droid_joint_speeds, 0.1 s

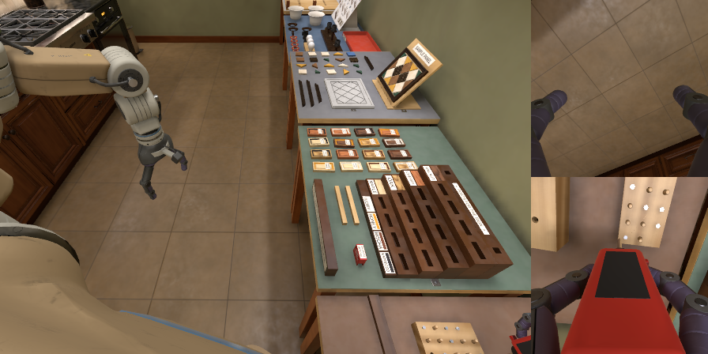R joints 82 35 -122 66 -54 8 91, 436 -377 208, 0 0 -100, 82 57 0, 34, tips 0 -25 145, 0 26 146. L joints 95 68 -114 89 -70 2 112, 344 509 300, 0 1 -100, -100 -2 0, 101, tips 0 59 146, 0 -59 147. Torso joints 741. Base. Camera 84 41 828, 57 35 -74, 52 -86 0

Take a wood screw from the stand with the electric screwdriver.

[-0.19, -0.31, -0.03, -0.65, 0.05, 0.26, -0.04, 0.84, 0.000, 0.000, 0.000, 0.000, 0.000, 0.000, 0.00, 0.01, 0.00, 0.01, 0.00, 0.00, 0.00, 0.20, 0.000, 0.000, 0.000, 0.000, 0.000, 0.000, 0.000, 0.000, 0.000, 0.00]
